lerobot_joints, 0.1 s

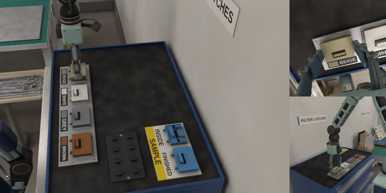R joints -31 18 -21 125 11 38 2, 402 81 46, 0 1 -100, 0 -100 -1, 77. Torso joints 433. Camera 454 -837 716, 15 73 -67, 98 -18 2
{"j1.pos": -30.9, "j2.pos": 18.4, "j3.pos": -21.3, "j4.pos": 124.9, "j5.pos": 11.2, "j6.pos": 38.4, "j7.pos": 2.1, "grip.pos": 56, "t1.pos": 433.3}

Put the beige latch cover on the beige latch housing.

{"j1.pos": -30.6, "j2.pos": 19.1, "j3.pos": -20.9, "j4.pos": 125.3, "j5.pos": 11.7, "j6.pos": 37.3, "j7.pos": 1.6, "grip.pos": 54, "t1.pos": 433.3}
